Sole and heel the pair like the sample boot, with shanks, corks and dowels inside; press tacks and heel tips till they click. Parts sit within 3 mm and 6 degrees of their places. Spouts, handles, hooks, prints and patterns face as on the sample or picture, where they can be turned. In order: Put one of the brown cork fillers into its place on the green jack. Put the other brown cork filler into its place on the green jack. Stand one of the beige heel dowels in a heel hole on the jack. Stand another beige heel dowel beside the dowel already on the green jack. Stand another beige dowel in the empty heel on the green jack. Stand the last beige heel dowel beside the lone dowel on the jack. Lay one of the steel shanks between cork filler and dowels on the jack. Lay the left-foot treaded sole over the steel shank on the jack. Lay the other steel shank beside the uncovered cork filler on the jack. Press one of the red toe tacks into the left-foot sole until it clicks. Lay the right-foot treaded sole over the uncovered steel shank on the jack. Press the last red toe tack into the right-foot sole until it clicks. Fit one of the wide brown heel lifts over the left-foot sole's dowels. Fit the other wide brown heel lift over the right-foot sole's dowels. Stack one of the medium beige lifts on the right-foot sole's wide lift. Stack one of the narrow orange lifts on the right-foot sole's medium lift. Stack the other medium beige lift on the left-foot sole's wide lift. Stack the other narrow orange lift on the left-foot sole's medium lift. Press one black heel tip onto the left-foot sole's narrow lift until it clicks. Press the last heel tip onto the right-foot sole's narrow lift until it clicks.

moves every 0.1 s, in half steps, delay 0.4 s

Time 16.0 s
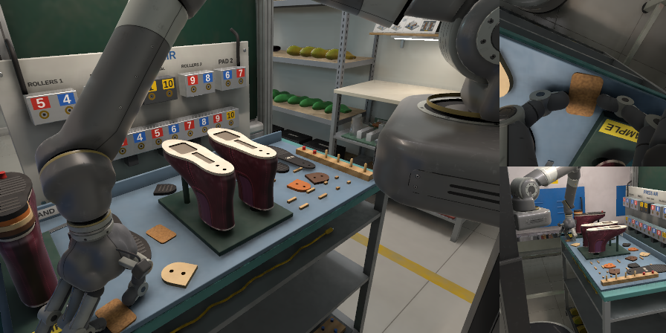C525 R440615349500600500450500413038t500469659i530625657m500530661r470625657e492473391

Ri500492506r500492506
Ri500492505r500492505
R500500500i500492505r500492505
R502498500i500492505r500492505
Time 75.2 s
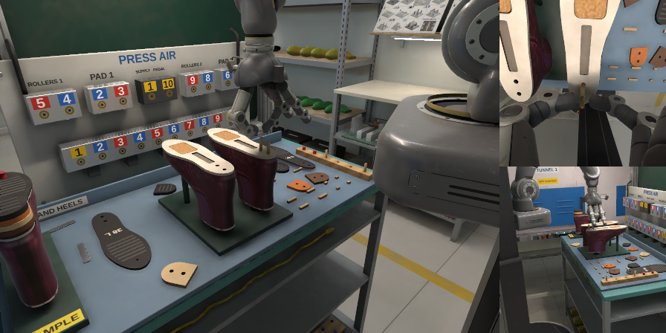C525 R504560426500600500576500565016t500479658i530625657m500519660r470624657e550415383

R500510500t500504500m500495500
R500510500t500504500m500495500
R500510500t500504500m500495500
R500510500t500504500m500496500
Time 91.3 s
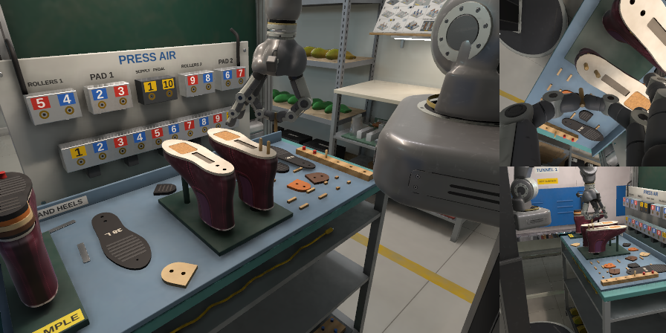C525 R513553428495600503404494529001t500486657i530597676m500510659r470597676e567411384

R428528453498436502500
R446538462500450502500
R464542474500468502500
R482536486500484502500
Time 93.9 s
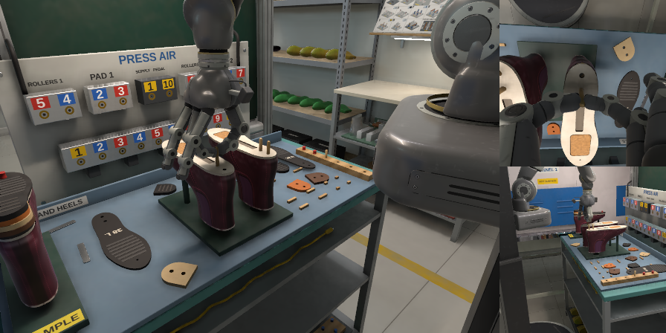C525 R481565406497600495424494435001t500486657i530597676m500510659r470597676e548422402

R500520500
R500522500
hold
hold
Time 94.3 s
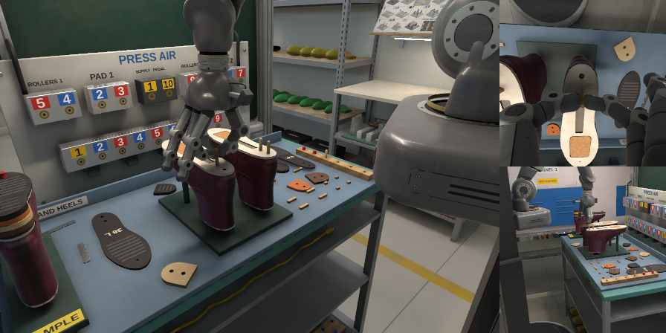C525 R481566406496600495424494435001t500486657i530597676m500511659r470597676e547422402

R502516500
R502520500
hold
hold
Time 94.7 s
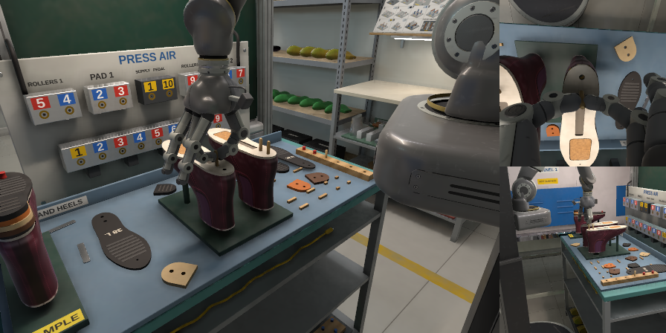C525 R480568406496600495424494435002t500486656i530597676m500511659r470597676e546423403

R500506500t500516490m500473482
R500500500t500506497m500489495
R500500500t500499500m500499500
R500498500t500498500m500502500
R500488500t500497500m500503500
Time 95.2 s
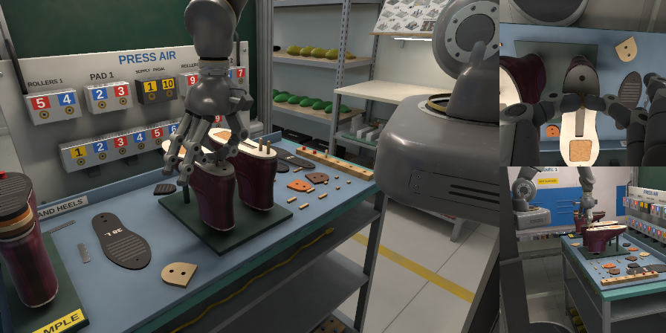C525 R480568406496600496424494435002t500486656i530597676m500511659r470597676e546423403

R502474500t500496499m500503499
R505462505t500492501i500513492m500508500r500513492
R513458515500502500500t500494501i500517490r500517490
R524462533t500497501i500516490m500505501r500516490
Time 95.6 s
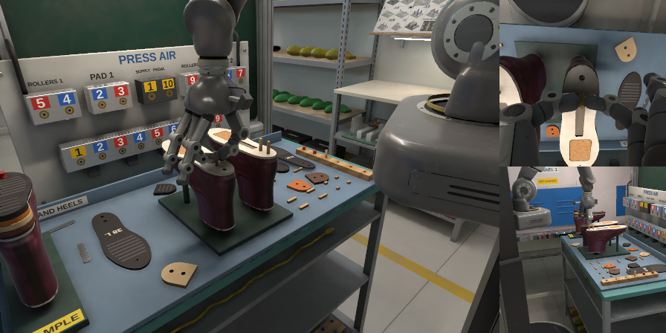C525 R480568406497600495424494435006t500484657i530597676m500512660r470597676e546423403

R539470551500504500500i500516489r500516489
R554484566498506500500i500512491r500512491
R562496578500506500500
R566506585500506500500i500504497r500504497
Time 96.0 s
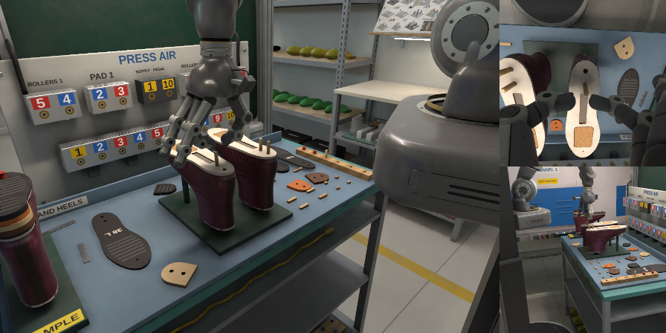C525 R482559409496600496424494436019t500477657i530610668m500520660r470610668e551420400

R566512585500508500500
R567516583
R565518583502506498500
R567520583502506498500i500501499
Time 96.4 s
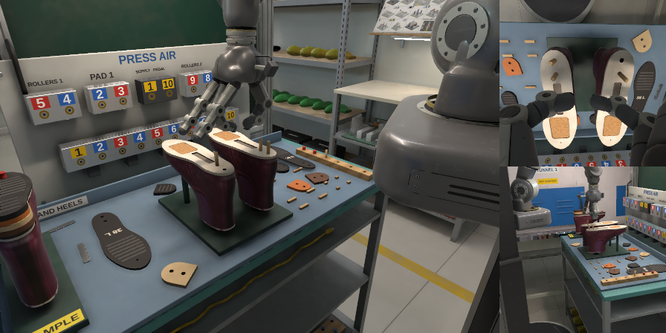C525 R495556424495600495421494439020t500477658i530623659m500520660r470623659e560417399

R567522581500506500500
R567524581
R565526581
R563530578502500498500e531526547
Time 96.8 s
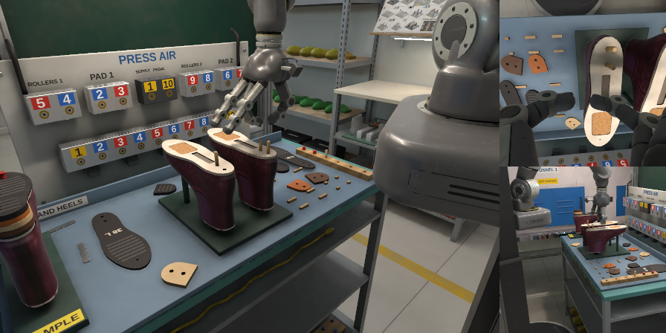C525 R509560443495600496418494443020t500477658i530624657m500520660r470624657e567418405

R566534577502498498500
R566536577502496500500
R564540576502496500500
R564542575502494500500
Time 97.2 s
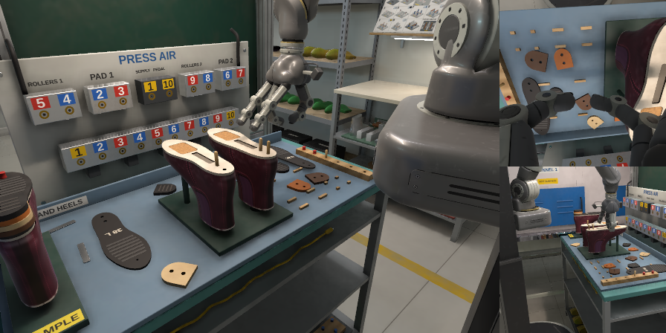C525 R524566461495600495417493445020t500477658i530625657m500520660r470624657e573423415

R565544573502494500500
R563548572502494498500
R561550572502494498500
R557556569502494500500
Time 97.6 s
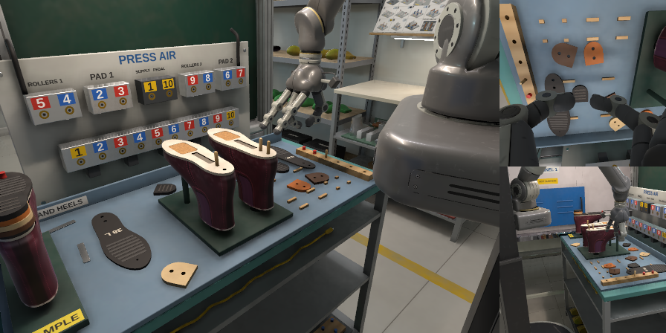C525 R539574478495600495419493442020t500477658i530625657m500520660r470624657e580431426

R554560564502494500500
R544560552502496500500
R529556537502498500500
R516544520
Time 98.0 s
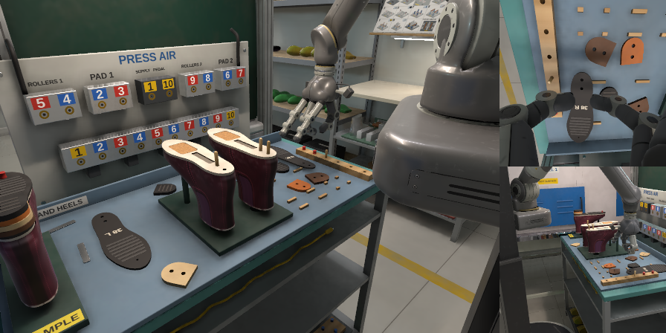C525 R553585495495600495422493438020t500477658i530625657m500520660r470624657e587442437

R507528507
R500512500
hold
R500500498
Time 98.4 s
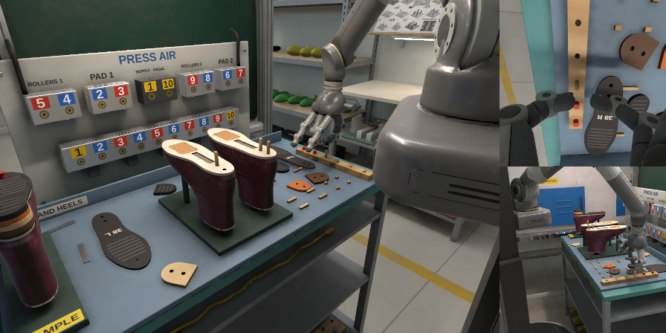C525 R562599505495600495424493436020t500477658i530625657m500520660r470624657e592456446

R500500500
R500502500
R500514500500498500500
R500528498
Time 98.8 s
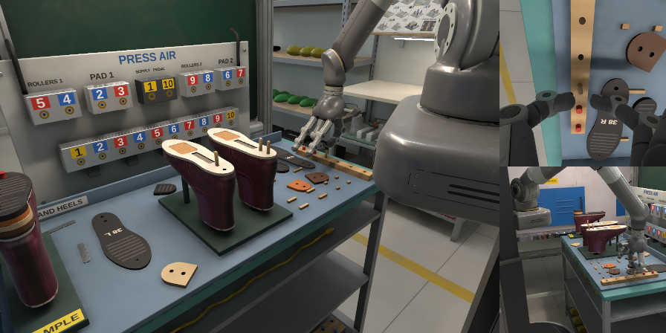C525 R562601505495600496424493436020t500477658i530625657m500520660r470624657e592459448

R500530498
R500524500
R500514500
R500508500
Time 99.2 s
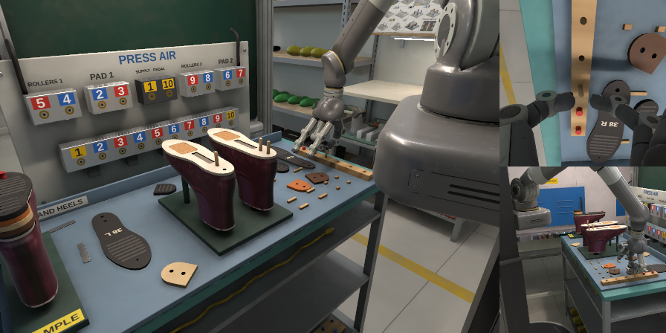C525 R562603505495600496424494435020t500477658i530625657m500520660r470624657e592459448

hold
hold
Rt500504500m500496500
Rt500505500m500495500
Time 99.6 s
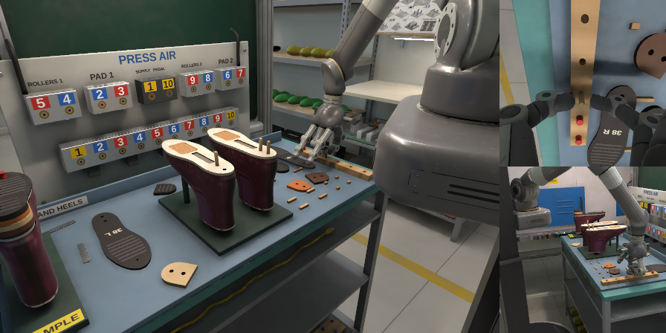C525 R562608505495600496424493435020t500477658i530625657m500520660r470624657e592463450

Rm500495500
Rt500504500m500495500
Rt500503500m500495500
Rt500503500m500495500
Rt500504500m500495500
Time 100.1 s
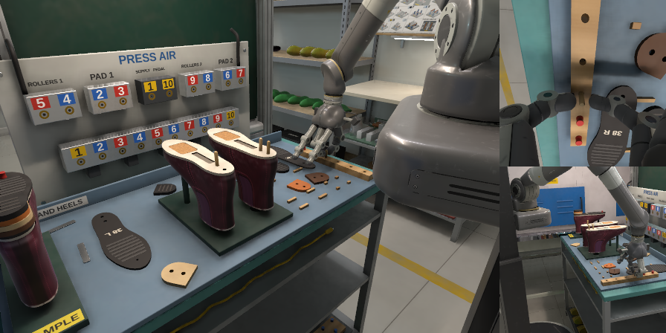C525 R562608505495600496424494435014t500480658i530625657m500517660r470624657e592463451

Rt500503498i500499501m500494497r500499501
Rt500511492i500494505m500481487r500494505
Rt500519486i500493506m500470475r500493506
Rt500520485i500492506m500468473r500492506
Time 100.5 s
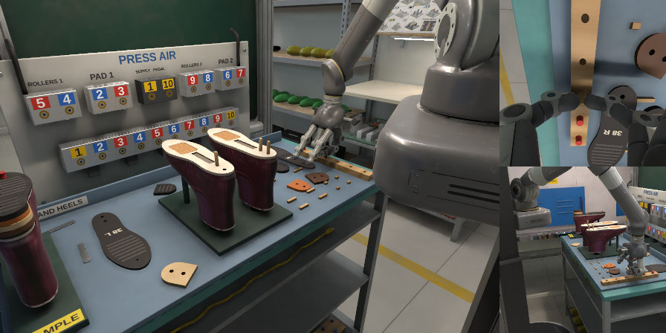C525 R562608505495600496424494435006t500483658i530625657m500512660r470624657e592463451

Rt500521486i500492506m500467475r500492506
Ri500492506r500492506
Ri500492505m500467474r500492505
Ri500492505r500492505
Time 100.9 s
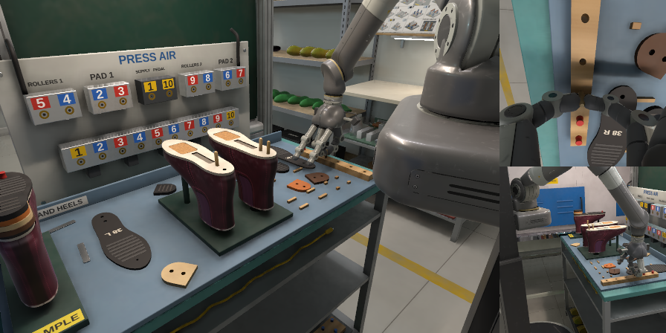C525 R562608505495600496424494435002t500485657i530620661m500510659r470620661e592463450

Ri500492505r500492505
R500498500i500492505r500492505
R500496500i500492505r500492504
R500492500i500493503
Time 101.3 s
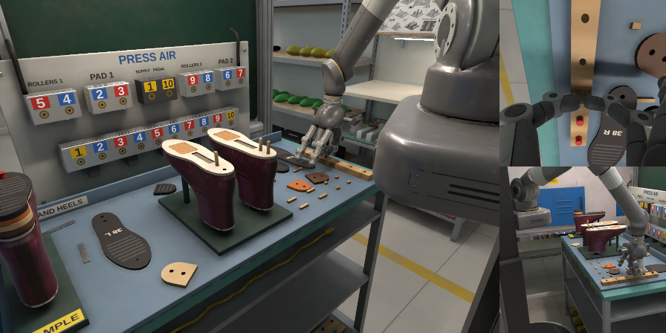C525 R562608505495600496424494435001t500486657i530611668m500510659r470611668e592463451

R500486500
R500478500i500497501r500496502
R498470498i500498501
R490456488
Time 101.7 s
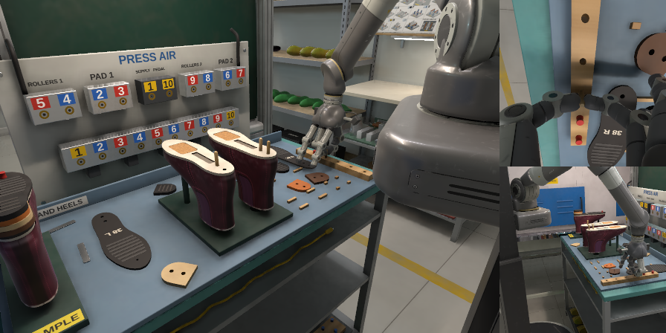C525 R562608505495600496424494435001t500486657i530601674m500510659r470601674e592463450

R483442474500498500500
R472432457
R461428441500496500500
R453432431
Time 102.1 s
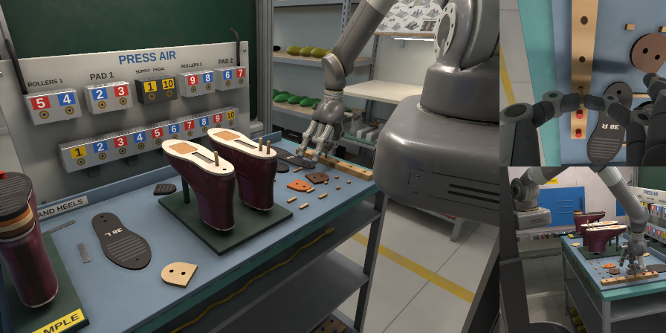C525 R562603505495600496424494435001t500486657i530596676m500510659r470596676e592460449

R450436426498496500500
R448440426498494500500
R446444424
R447446422498496500500
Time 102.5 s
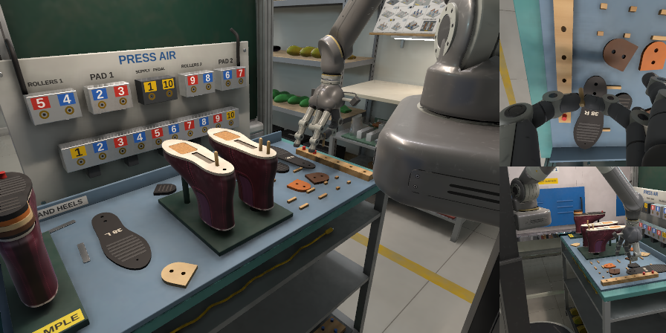C525 R556589496495600497426494433001t500486657i530595676m500510659r470594677e590446440

R447446422
R444448423498496500500
R444450423498496500500
R443452421
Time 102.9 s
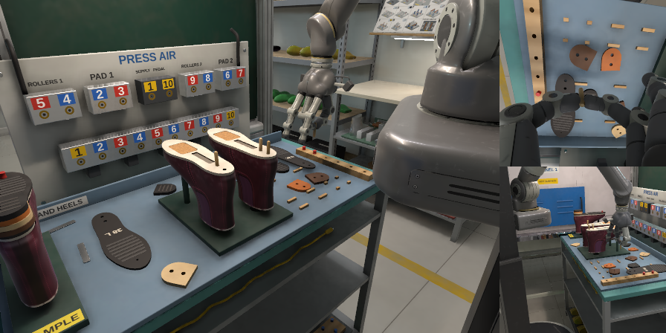C525 R545575480495600497427494431001t500486657i530595676m500510659r470594677e584432427

R443456419498498500500
R441462418
R439468420498502502500
R437474420498504502500
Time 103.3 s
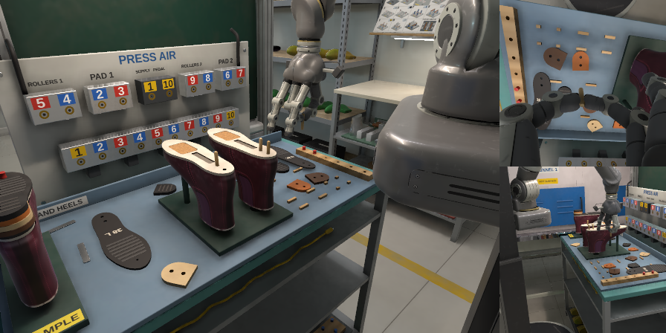C525 R532563462496600497430495429001t500486657i530595676m500510659r470594677e579422413

R436480415498504502500
R434488415498504500500
R432494414498504500500e479498483
R431502416500504502500e479502494
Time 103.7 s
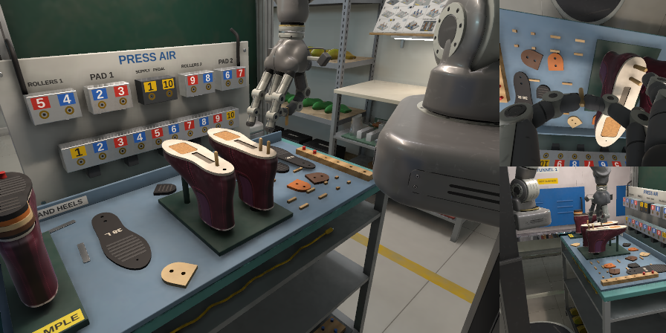C525 R519554444496600497430495429001t500486657i530595676m500510659r470594677e574415399

R433508417500504502500
R433516419498504502500
R436524425498504502500
R449534442500504500500
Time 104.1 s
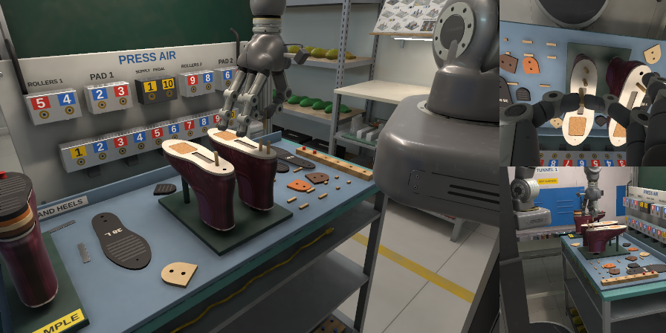C525 R504551424496600496427495431001t500486657i530595676m500510659r470594677e568413392

R465540462
R482534480
R493524494
R500512500
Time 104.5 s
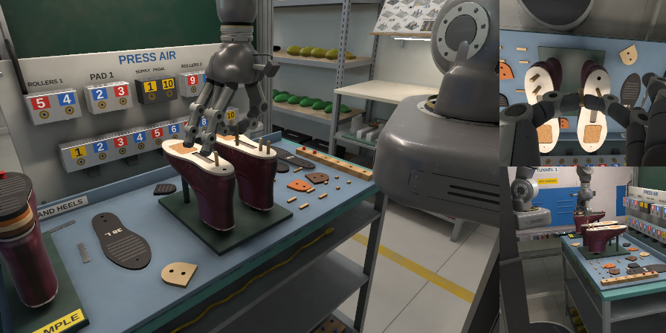C525 R490555406496600496425494434001t500486657i530595676m500510659r470594677e560415394

R500504500500500502500
hold
hold
hold
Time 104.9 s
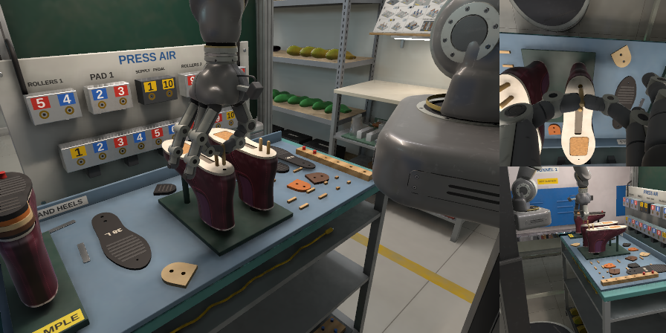C525 R485562401496600497424495435001t500486657i530595676m500510659r470594677e552419398

R502500500498500498500
R502502500497500495500
R500506500
R500508500
R500508500
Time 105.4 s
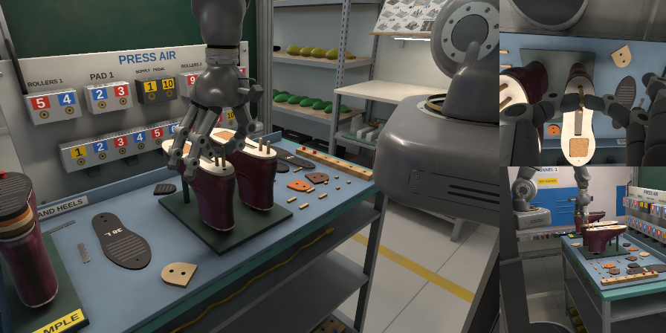C525 R484563401495600496424494435001t500486657i530595676m500510659r470594677e552419398

R500508500
R500508500
R500500500
hold
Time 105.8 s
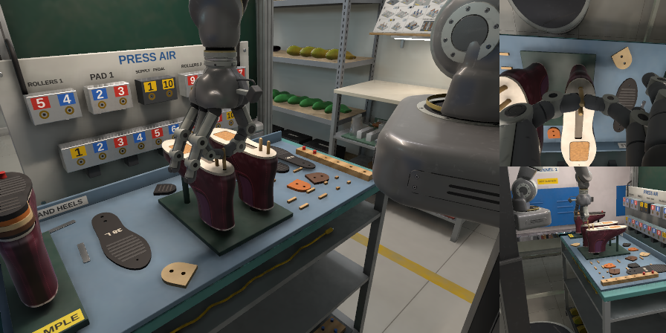C525 R485564401498600495424495435001t500486657i530595676m500510659r470594677e551420400

hold
hold
hold
hold
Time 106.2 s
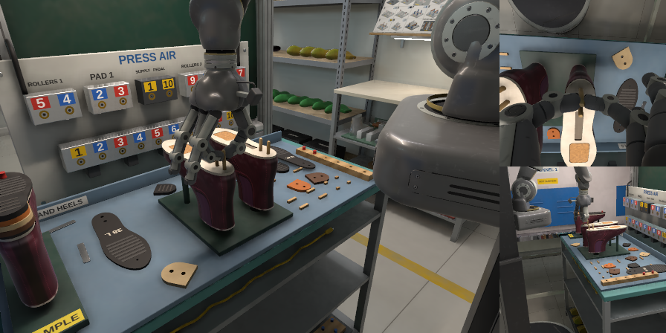C525 R485565401497600495424495435001t500486657i530595676m500510659r470594677e550420400

hold
R502506500
R502512500
R500516500
R500518500
R500520498
R500520498
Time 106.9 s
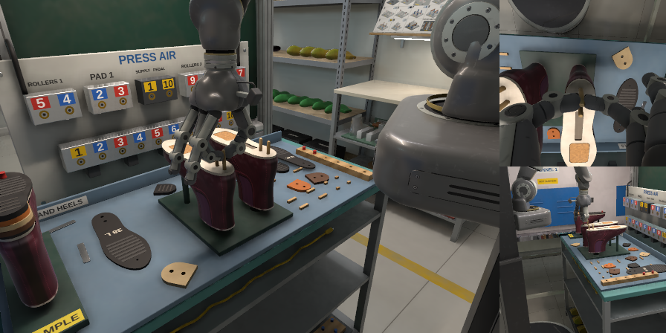C525 R485565401497600495424495435001t500486657i530595676m500510659r470594677e550420400

R502516500
R502512500
hold
hold
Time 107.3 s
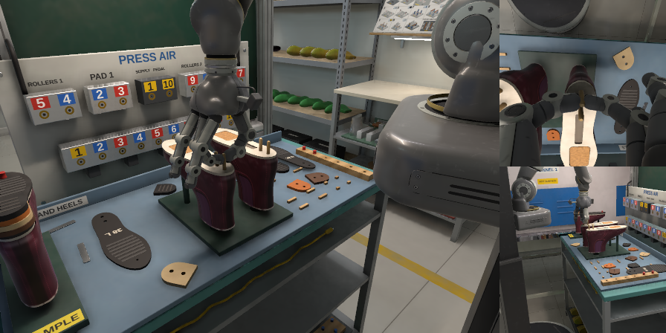C525 R485567401497600495424495435001t500486657i530595676m500510659r470594677e548421401

R502504500t500511494m500481489
R502500500t500500499m500499500
Rt500498500m500501500
R502498500t500497500m500502500
R500486500t500496500m500502500
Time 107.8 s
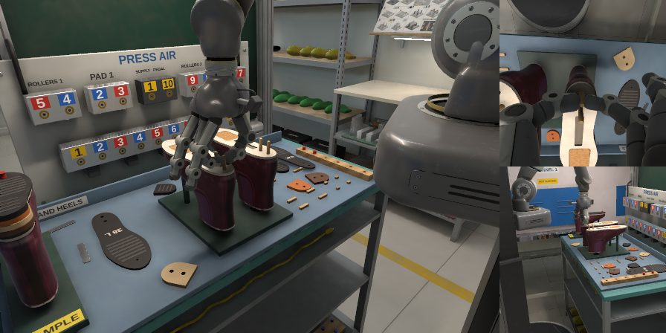C525 R485568401497600495424495435001t500486657i530595676m500510659r470594677e548422402

R498472500t500493501i500508496m500508500r500509496
R492462500500502498500i500517491m500508500r500517491
R481460502503504496500t500497500i500517490m500506500r500517490
R458468504505508495500t500499500i500516489r500515490
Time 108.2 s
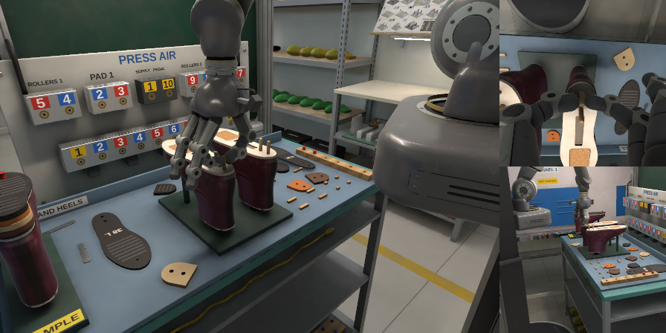C525 R485567401498600495424495435007t500483657i530595676m500513660r470594677e548422402

R438482506506514493500i500514489r500513490
R417504507506518491500i500511492r500511491
R404526509506522491500i500507495r500508493
R400544508508524491500i500503498
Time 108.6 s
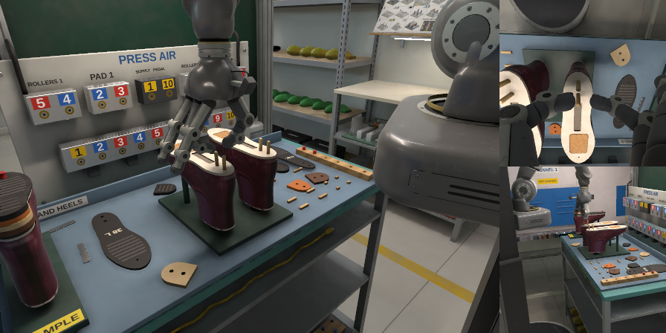C525 R482559401499600497423497437019t500478657i530611668m500520660r470611668e551419398

R402556508508524491500
R408564512506522493500
R413570515506520493500
R418574520506518493500i500501499
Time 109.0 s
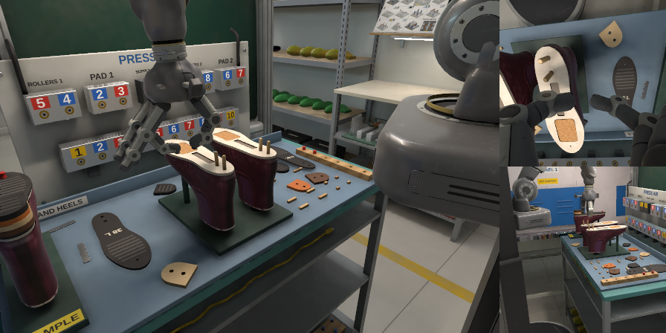C525 R463562403506600501414505450020t500477657i530624658m500521660r470623658e537426401

R422578523506516493500
R432584531506510493500
R443586539506504493500i500502498
R456582536505500495500
